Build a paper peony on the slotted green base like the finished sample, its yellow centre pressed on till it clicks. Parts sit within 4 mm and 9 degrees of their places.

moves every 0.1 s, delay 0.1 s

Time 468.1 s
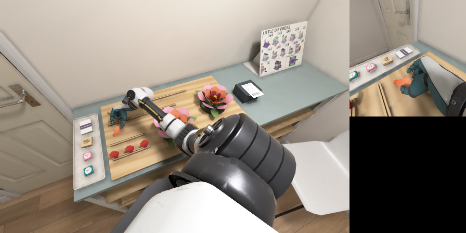C553 R427660358469577443412500548026t515519624i515576625m506544574r490540566l479539560e516620314 E447553

hold
hold
R500499500500501499500
R500501500
R500505500
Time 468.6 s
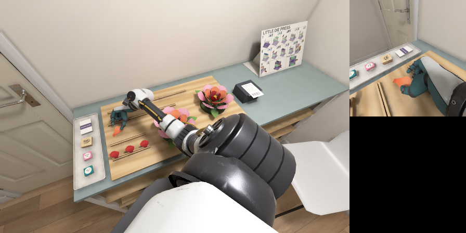C553 R427661358469577444413501548026t515519624i515576625m506544574r490540566l479539560e515620313 E447553

R500507499
R500507498
R500506498
hold
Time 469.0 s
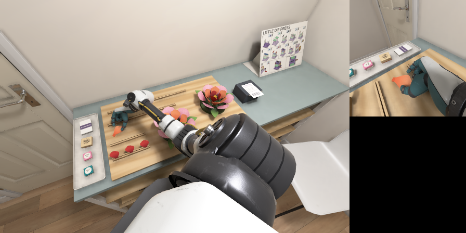C553 R427664358470577444413501549026t515519624i515576625m506544574r490540566l479539560e515620313 E447553

hold
Rt499500500
Rt500505500i500495500
hold
R499499499i500495500
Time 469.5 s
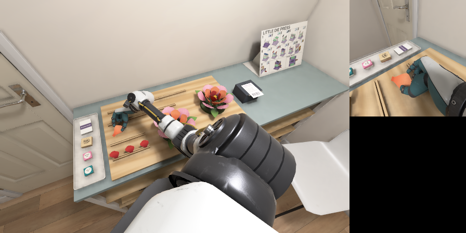C553 R427665358470577444413501549024t516519625i515573625m506544574r490540566l479539560e514620313 E447553

Rt499505500i500495500
Rt499505500i500495500
Rt499506500i500495500
Rt499507499i500495500
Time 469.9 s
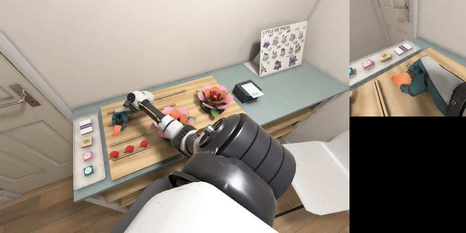C553 R427664359470577444413501548019t516522625i515567625m506544574r490540566l479539560e514620313 E447553

Rt499508499i500495500
Ri500501500
Ri500502500
Rt499508500
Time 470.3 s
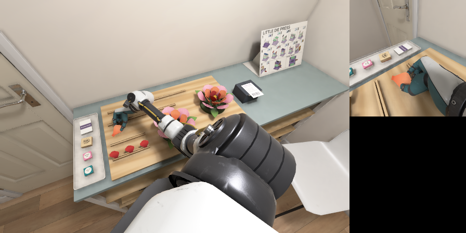C553 R427664359470577444413501548016t516524625i515565626m506544574r490540566l479539560e514620314 E447553

hold
Rt499508499
Rt499511499
hold
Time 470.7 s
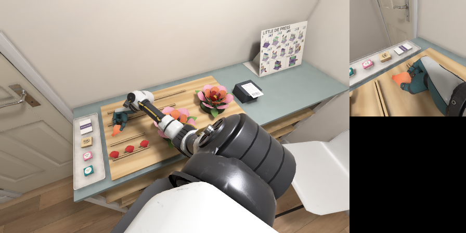C553 R427664359470577444413501548014t517527626i515567626m506544575r490540566l479539560e514620314 E447553

Rt498511499
Rt498513498
Rt498512498
Rt498513498
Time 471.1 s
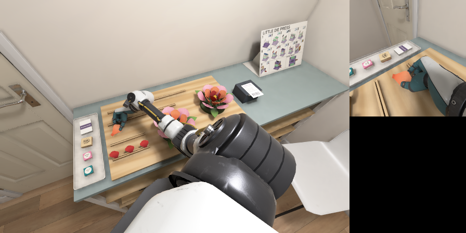C553 R427664359470577443413501548008t517532626i515567626m506544575r490540566l479539560e514620314 E447553

Rt498508498i500498499
Rt498512496i501491498m500500499r500500499l500500499
Rt499519493i502486496m500500497r500500497l500500497
Rt499521492i502484495
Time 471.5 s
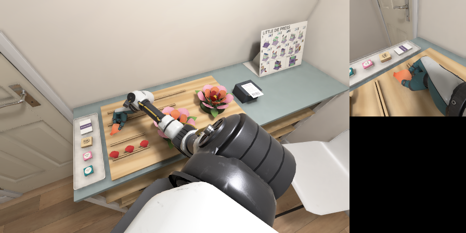C553 R427664359470577444413501549000t518541624i516560624m506544573r490540565l479539559e514620314 E447553

Rm500500497r500500497l501500497
Rt499511496i502489496m500500497r500500497
Rt499510496m500500497r500500497l501500498
R500498498i502489496m500500497r500500497l500500498
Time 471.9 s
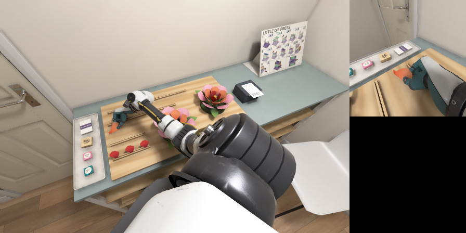C553 R427664359469577444413501549000t518545623i516559624m507544569r490540561l479540555e514620313 E447553

R500497498i502488496m500500497r500500497l500500498
R500496499
R500494499t499508497i501492498m500500497r500501498l500501498
R500493499t499504499i500498500m500500497
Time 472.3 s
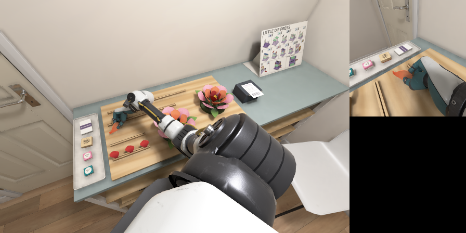C553 R427663358470577444413501549000t516544623i516557623m507544566r491540558l479540553e515620313 E447553

R500493499t500502499i500499500
R500493499t501504499i500498499m500501498r499502499l500501499
R500492498m500501499
R500492498
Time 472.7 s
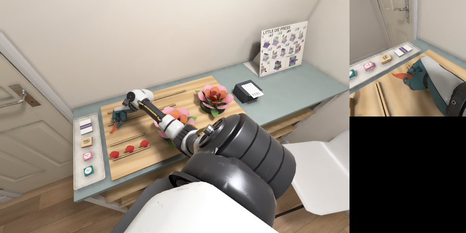C553 R427661358469577444413501549000t516544623i516558624m507545563r490542557l478541551e515620313 E447553

R501493499r500501500
R501494499
R500495499t501504499
R500496499
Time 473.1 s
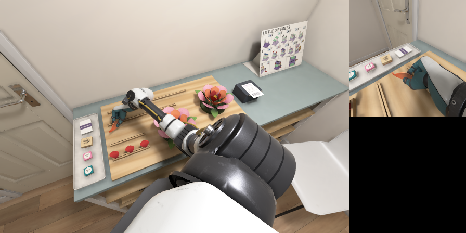C553 R427659358470577444413501549000t516544624i516558624m507545563r490542557l478541551e516620314 E447553

hold
R500494499
R500488498
R502479498t502504498
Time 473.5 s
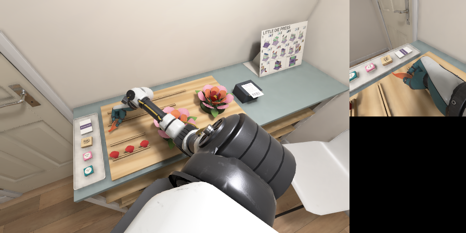C553 R427657358469577444413501549000t516544624i516558624m507545563r490542557l478541551e516620314 E447553

R506472498
R512467499
R518464499t501504499
R521465498i500496499
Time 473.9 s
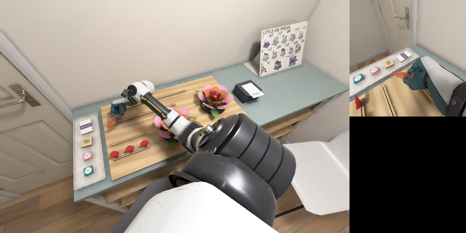C553 R431645359469577444413501549000t517544623i516558624m507545563r490542557l478541551e523619317 E447553

R519470498t501506498i501494499
R513479498t502508497i501493498
R506489498t502506497i501495498r500501499
Rt501504499i500497499
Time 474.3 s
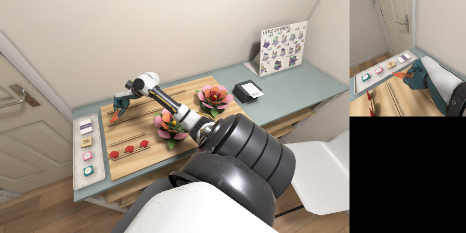C553 R437636358469577444413501549000t517544623i516557624m507545563r490543556l478541551e531616320 E447553

R499499499500499500500
R499499499t501504499
hold
Rr500500501
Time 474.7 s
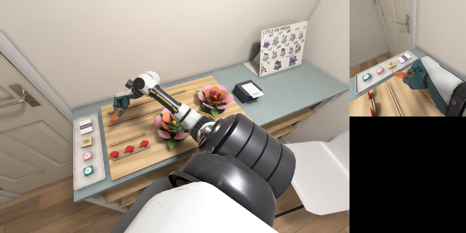C553 R437637358470577444412501548000t517544624i516558624m507545563r490543556l478541551e531616320 E447553

B498498502
B495495504
B492490507
B489486510
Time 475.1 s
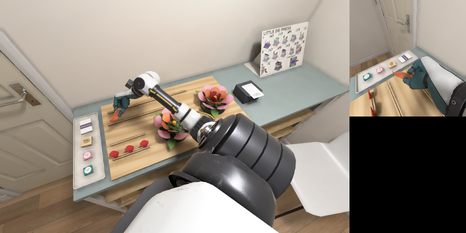C553 R438637358470577444412501548000t517544624i516558624m507545563r490543557l478541551e532616321 E447553

B486482513
B483479515
B481476518
B479473520
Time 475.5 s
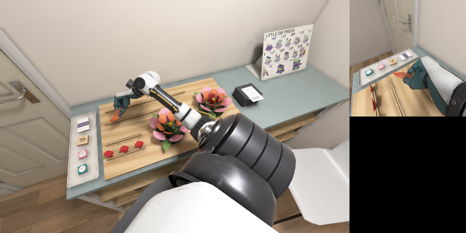C553 R437637358470577444412501548000t517544624i516558624m507545563r490543557l478541551e532616321 E447553

B477470522
B475469523
B474467524
B473465525
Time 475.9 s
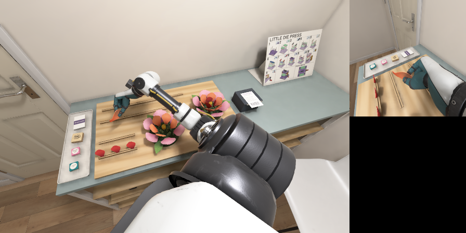C553 R437637358470577444412501548000t517544624i516558624m507545563r490543557l478541551e531616321 E447553

B472464526
B472465527
B473465526
B473465525
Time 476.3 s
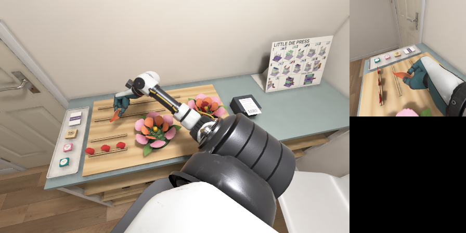C553 R437636358470577444412501548000t517544624i516558624m507545563r490543557l478541551e531616321 E447553

Ri501496499 B473467524
B475469524
B477470522
B479473520
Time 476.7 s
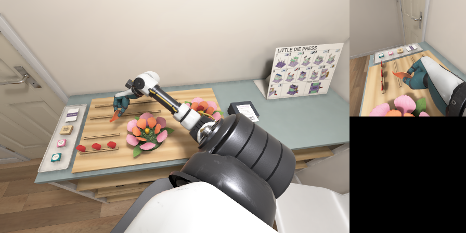C553 R437636358470577444412501548000t517544624i516558624m507545563r490543557l478541551e530616320 E447553

B480476518
B483479516
B486482513
B489486510
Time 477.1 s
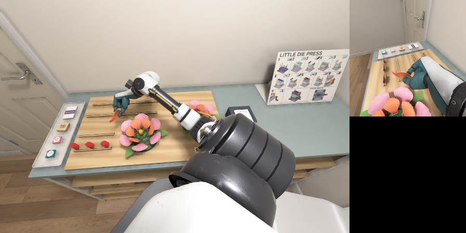C553 R436636358470577444412501548000t518544624i516558624m507545563r490543557l478541551e530616320 E447553

B492490507
B495494504
hold
hold
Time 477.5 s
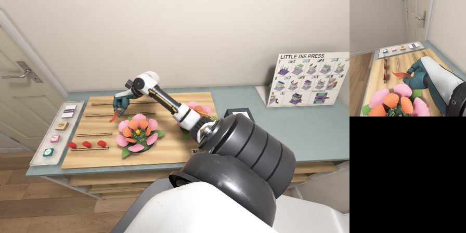C553 R436636358470577444412501548000t518544624i516558624m507545563r490543557l478541551e530616320 E447553

R499499499501499500500
R502497497506493502500
R506495494511486505500
R508494490516480507500
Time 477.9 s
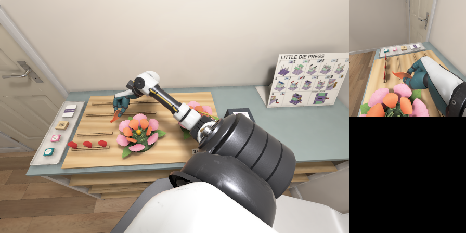C553 R438636357473580447408495539000t518544624i516558624m507545563r490543557l478541551e532615321 E447553

R508494489518478508500
R508494488519477508500
R508494488519476509500
R509494488519476509500
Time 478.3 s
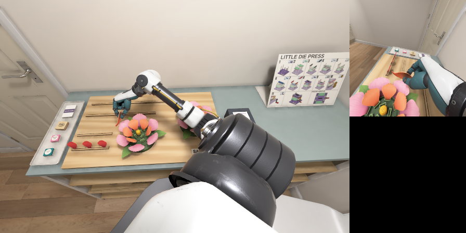C553 R441635353478590462403478505000t518544624i516558624m507545563r490543557l478541551e535614322 E447553

R510494489519476509500
R510494489519476509500
R510495489519475509500
R510496488518475510500
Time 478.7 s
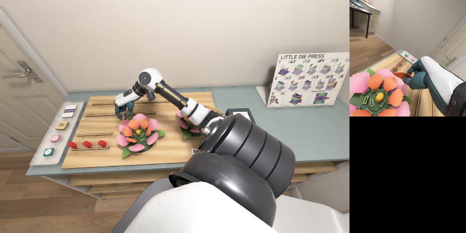C553 R445633350476595479411470465000t518544624i516558624m507545563r490543557l478541551e539612324 E447553

R511496489518476510500
R511496489518476510500
R511497489518476510500
R510498488518475510500
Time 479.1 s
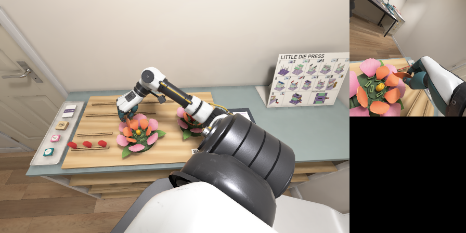C553 R450632347467594494434472430000t518544624i516558624m507545563r490543557l478541551e544609325 E447553

R510498488518475510500
R511498488517475510500
R511499488516475511500
R511500488516475511500
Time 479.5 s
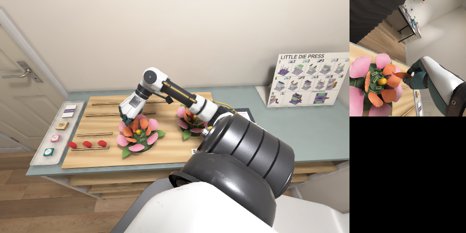C553 R454632342453588503467485407000t518544624i516558624m507545563r490543557l478541551e548607326 E447553

R510500488516475511500
R510500488516475510500
R510500489516475510500t501505498i500495498
R510501489516475511500t501504499i500496499r500500499
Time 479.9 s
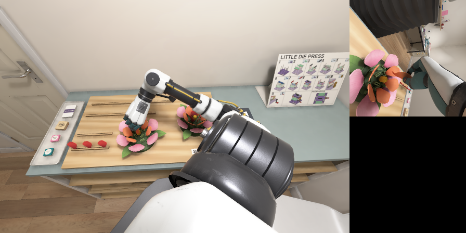C553 R458632338440580503502505400000t518544624i516558624m507545563r490543557l478541551e552605326 E447553

R510502489516474511500t501506498i501494498
R510504489516474511500t501508497i501493497
R509506490515474511500t501509497i501491497
R509512491514475510500t501511496i501490497
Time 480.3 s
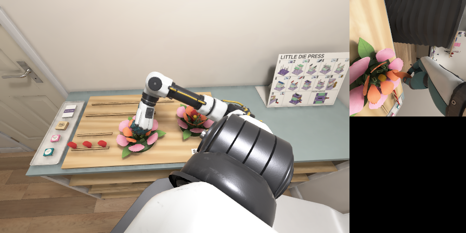C553 R461634334428569495534530411000t518544624i516557624m507545563r490543556l478541551e556604325 E447553

R508518493512478508500t501505498i501495498
R505523496508487505500t500503499i500497499
R501523498
R499515499500500500500t501504499
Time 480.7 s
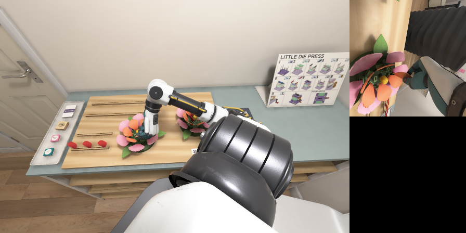C553 R464642332424564488548543424000t517544624i516558624m507545563r490543556l478541551e556609320 E447553

hold
R499499500
Ri501495499
hold
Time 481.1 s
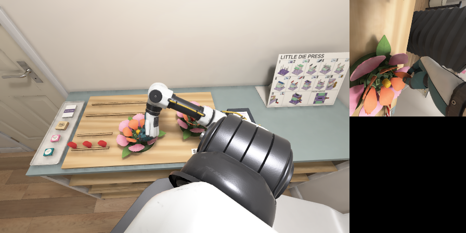C553 R464644332424564488548542423000t518544624i516558624m507545563r490543556l478541551e556610319 E447553

hold
Rt500505498
R499499500r499500500
hold
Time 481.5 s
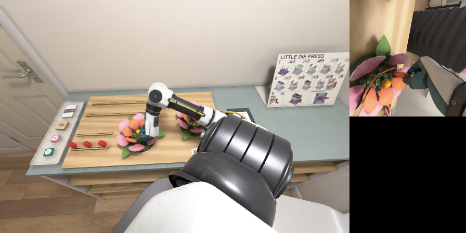C553 R464644332424564488548542423000t518544624i516557625m507545563r490543556l478541551e555610319 E447553

hold
hold
R499500498502500500500
R500501497504500501500
R501501497505500502500
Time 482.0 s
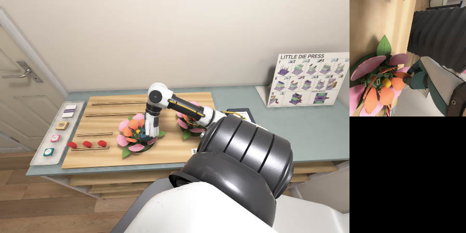C553 R464644332424564489548544424000t517544624i516557625m507545563r489543556l478541551e556611318 E447553

R502501497504500502500
R501502498503500502500
R500502499
R499502499
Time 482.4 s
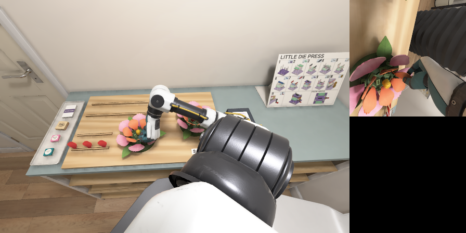C553 R464645331422562492546549426000t517544624i516557625m507545563r489543556l478541551e559610317 E447553

R498502499
R499503499
R499503499
R499504500
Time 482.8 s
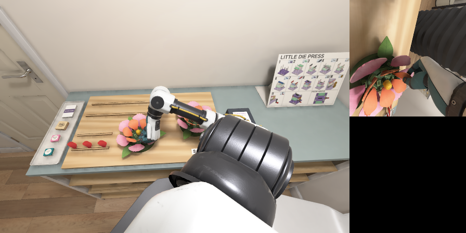C553 R464647331422562492546549426000t517544624i516557625m507545563r489543556l478541551e558611316 E447553

R498504500
R498504500
R499503500
hold
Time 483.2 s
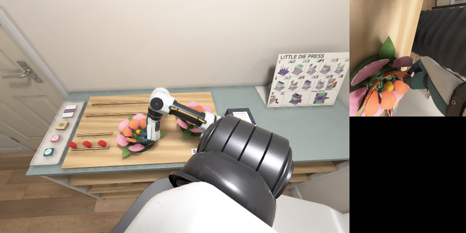C553 R464649332422562492546549426000t517544624i516557625m507545563r489543556l478541551e557613314 E447553

R499500499
hold
hold
hold
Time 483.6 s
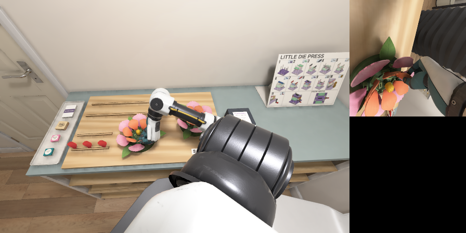C553 R464649331422562492546549426000t517544624i516557625m507545563r489543556l478541551e557613314 E447553

Rt500503499i500497499
R500500499t500501500i500499500
Rt500498500i500502500
Rt500496500i500504500
Rt500489500i500507500m500500502r500499502l500499501
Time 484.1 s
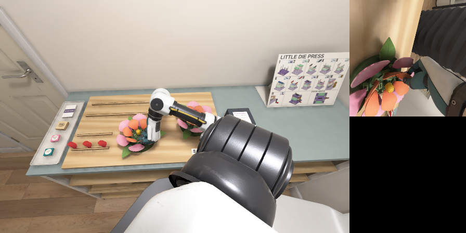C553 R464649331422562492546549426000t517542624i516559625m507545563r489543556l478541551e557613314 E447553

Rt499490500i499505500m500501504r500500504l500499504
Ri499504501m500500505r500499504l500499503
Rt499497500m499498507l501499505
Ri499502501r501497504l501499504
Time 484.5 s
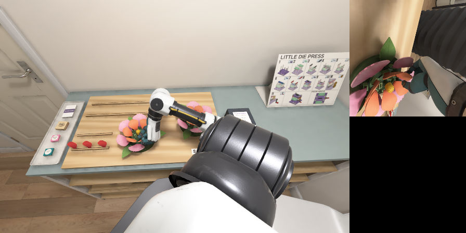C553 R464649331422562492547549426008t516532624i515565625m507545568r490542560l478540555e557613314 E447553

Rm500499504l501499504
R501498499r500499503
R510493499i500497499m500500502r500500502
R519486499
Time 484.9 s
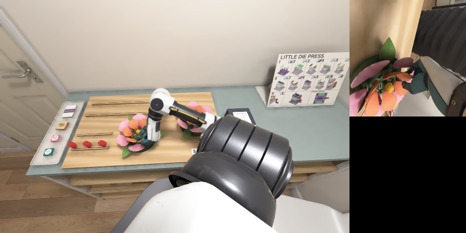C553 R465649331422562492546549426008t516531624i515566626m507543573r490540564l479539559e560610316 E447553

R521481499r500501501
R518479498
R513479496499499500500i500499500
R505481495499500501500
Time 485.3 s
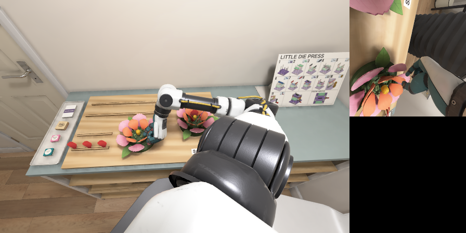C553 R473642331422562492546549426007t516531624i515564625m506543574r490540566l479539559e572583329 E447553

R496485495499500502500
R486494494499501503500
R480503493498501503500
R476507491498502503500
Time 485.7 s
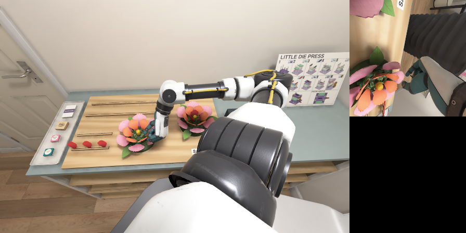C553 R471637329420560492544549425007t516531624i515563625m506543574r490540566l479539559e572586329 E447553

R471505491499503501500
R466503491499504500500
R464500494498505499500
R465492507496509496500
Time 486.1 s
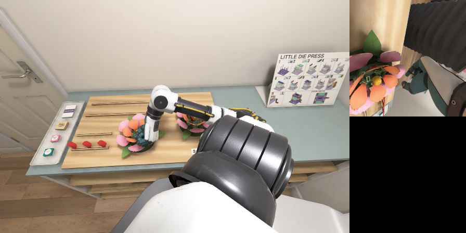C553 R459640326419558494540548422007t516531624i515563625m506543574r490540566l479539559e555614314 E447553

R470485522494513493500
R487487537493516491500
R506493546493516492500
R518497550493516494500
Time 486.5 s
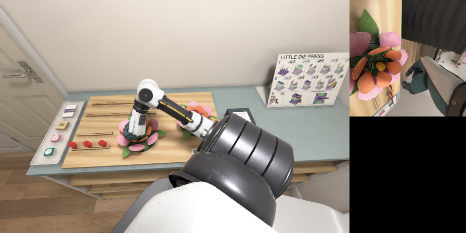C553 R452636337425566503529537412007t516531624i515563625m506543574r490541566l479539559e545614320 E447553

R522498548493517495500
R523499546493517496500
R523499546493517496500
R524500545493517497500
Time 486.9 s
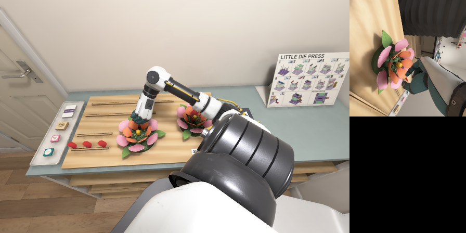C553 R460636357431572512510526404007t516531624i515563625m506543574r490541566l479539559e553600330 E447553

R525499544493518497500
R525500539494517498500
R521499531495514499500
R512499517
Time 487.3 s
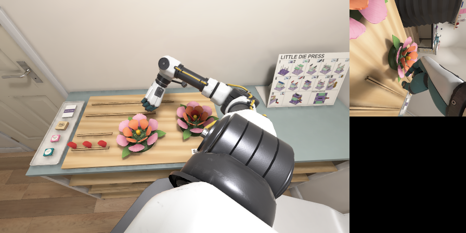C553 R471637374438576521487517402007t516531624i515563625m506543574r490541566l479539559e558591334 E447553

hold
hold
hold
R500499499
